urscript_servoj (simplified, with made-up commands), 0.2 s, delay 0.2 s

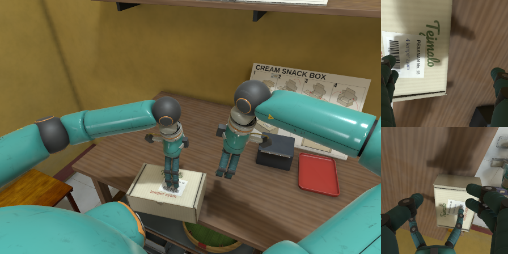R joints 84 72 -65 116 -88 74 59, 452 -173 200, 19 22 -96, -98 -5 -20, 59, tips 0 -39 146, 12 38 147, -12 38 147. L joints 81 23 -59 89 60 -97 -105, 490 -26 121, 23 0 -97, 97 -1 23, 126, tips 0 75 145, 12 -74 147, -12 -74 147. Torso joints 479. Base. Camera -38 -223 676, 77 22 -59, 25 -97 -4
right: servoj([1.4678, 1.2546, -1.1286, 2.0300, -1.5365, 1.2938, 1.0370])
right: rq_move(136)
right: set_thumb([0.000, -0.039, 0.146])
right: set_index([0.012, 0.038, 0.147])
right: set_middle([-0.012, 0.038, 0.147])
left: servoj([1.4114, 0.3973, -1.0309, 1.5486, 1.0528, -1.7015, -1.8367])
left: rq_move(0)
left: set_thumb([0.000, 0.075, 0.145])
left: set_index([0.012, -0.074, 0.147])
left: set_middle([-0.012, -0.074, 0.147])
set_torso([0.479])
set_base([0.000, 0.000, 0.0000])

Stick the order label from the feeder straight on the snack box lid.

right: servoj([1.4666, 1.2562, -1.1279, 2.0301, -1.5354, 1.2925, 1.0352])
right: rq_move(135)
left: servoj([1.4021, 0.3753, -1.0504, 1.5295, 1.0287, -1.6816, -1.8291])
left: set_middle([-0.012, -0.075, 0.146])
